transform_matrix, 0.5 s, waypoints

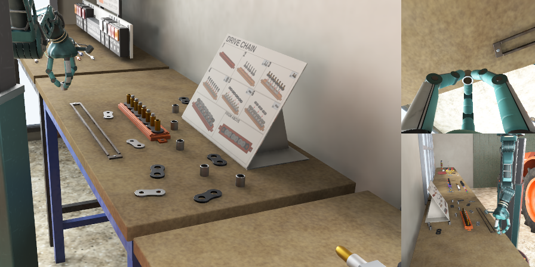R 563 99 56, 0 0 -100, -96 27 0, 17, tips 0 -17 152, 14 8 152, -16 9 152. Base. Camera -1065 -699 551, 92 18 -35, 20 -98 4
matrix: -0.272 -0.962 0.001 0.563 -0.962 0.272 0.000 0.099 -0.001 -0.001 -1.000 0.056; gripper: 0.017; thumb: 0.000 -0.017 0.152; index: 0.014 0.008 0.152; middle: -0.016 0.009 0.152
base: 0.000 0.000 0.000

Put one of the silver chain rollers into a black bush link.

matrix: -0.690 -0.724 0.004 0.526 -0.724 0.690 -0.007 -0.086 0.003 -0.008 -1.000 0.095; gripper: 0.002; thumb: 0.000 -0.008 0.148; index: 0.002 0.001 0.146; middle: -0.005 0.003 0.146
